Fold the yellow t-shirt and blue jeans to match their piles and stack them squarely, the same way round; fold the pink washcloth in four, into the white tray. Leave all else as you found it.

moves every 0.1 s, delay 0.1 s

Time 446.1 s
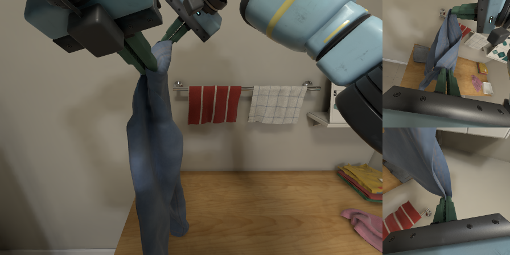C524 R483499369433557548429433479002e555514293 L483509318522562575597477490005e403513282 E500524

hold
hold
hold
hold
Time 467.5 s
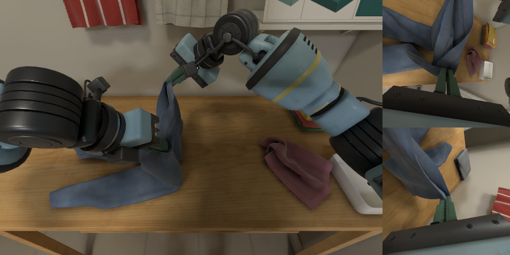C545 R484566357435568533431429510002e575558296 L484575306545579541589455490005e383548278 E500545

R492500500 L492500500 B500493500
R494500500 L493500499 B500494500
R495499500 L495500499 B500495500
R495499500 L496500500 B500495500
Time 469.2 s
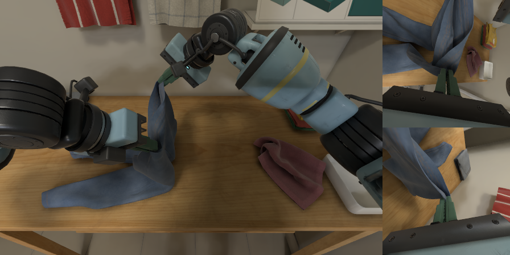C545 R479566357435568533431429510002e571557297 L479575306545579541589455490005e379548274 E500545

R517509501499501500500 L515508500500500502500
R519509501 L516508500499500502500
R520510500499500499500 L516509499499500502500
R520511500498500499500 L517511499500500502500
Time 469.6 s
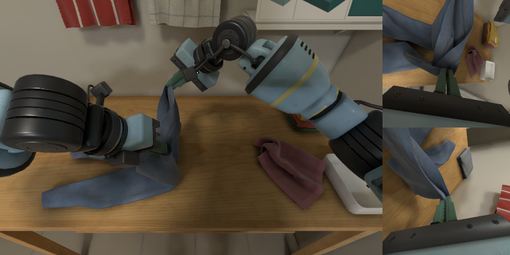C545 R485569358435569533431429511002e577559295 L484578306543580541590457490005e385549279 E500545

R522512500 L519512500500500502500
R523514500499501499500 L520512500499500502500
R524515500499501499500 L521513499499500502500
R524515500498501499500 L521514499500499503500
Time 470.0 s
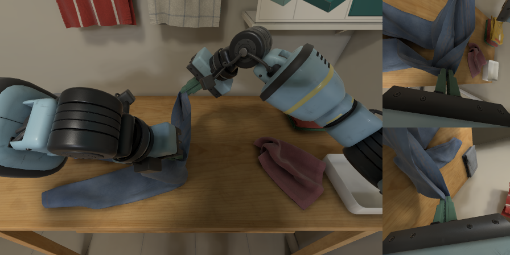C545 R495575358436570532430430513002e584563293 L492583306540582540591460491005e394552285 E500545

R525516501 L521514500500499503500e525503512
R526516501498501500500 L521514500499500503500e525502511
R526517500498501499500 L521515499499500503500e525504509
R526517499498500499500 L522515499499500502500e526506508
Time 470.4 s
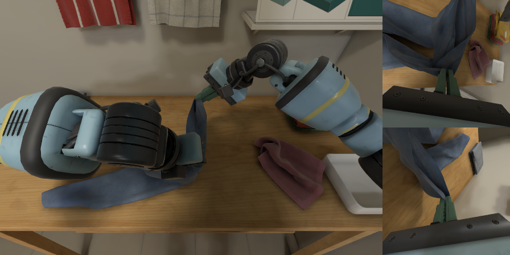C545 R506582358437572531429431516002e592566289 L502589306537584540593464491005e405553290 E500545

R526517500498501499500 L522515499500500502500
R526519500497501499500 L521516499499499503500
R525517500497501499500 L521514500499499503500
R525519500498501499500 L521516499499499503500
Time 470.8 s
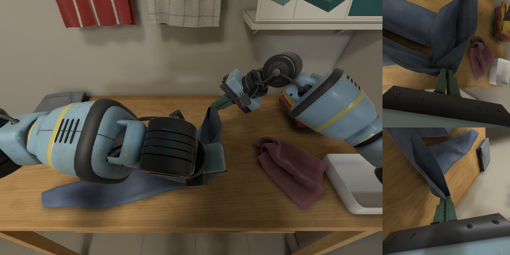C545 R518589357439574529428433519002e599569285 L511596306533586540594467492005e417556293 E500545

R524520500498501499500 L520516499500500503500
R523520499498501499500 L519516499500500503500
R522519500498501499500 L518517499499499502500
R521520500498501498500 L518517499499499502500e522505500
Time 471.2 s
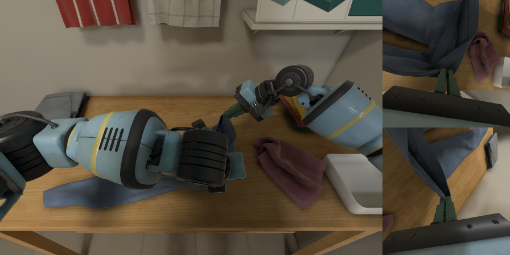C545 R528598357440575527427435522002e604572281 L520603306528588539596472493005e428560295 E500545

R520521500498501498500 L516517499499500503500e521503500
R519522500498501498500 L515516500499500503500
R518521500498500498500 L514517499499500503500
R516520499498500498500 L513516499499499503500
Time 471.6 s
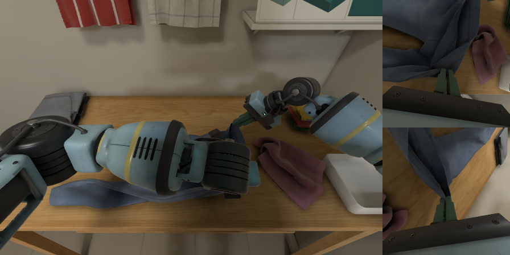C545 R537607357443578526426437525002e608574278 L527611306524589538597476494005e437562295 E500545

R515521499499501498500 L512516499499499503500
R514520500499501498500 L511515500499500502500
R513519500 L510515500499500502500
R511517500499500498500 L508514500499500502500
